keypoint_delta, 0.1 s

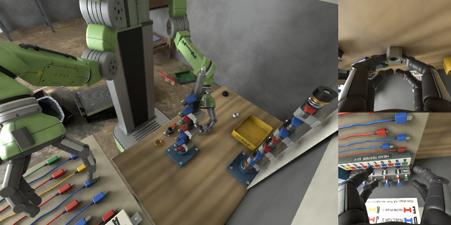R -187 336 91, 39 74 -55, 82 -1 57, 88, tips 19 -55 147, 18 49 147, -18 49 147, -18 -49 147. L 173 535 383, 3 74 -67, 100 0 5, 25, tips 19 19 146, 18 -21 146, -18 -9 143, -18 10 142. Base. Camera 1285, 4 75 66, 100 -5 0

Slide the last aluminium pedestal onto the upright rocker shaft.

R500500500514500510486500490t500508500i500488492m500488491r500512491 L500500500484499499516499501t500475488i500536482m500522487r500478488 B500500500
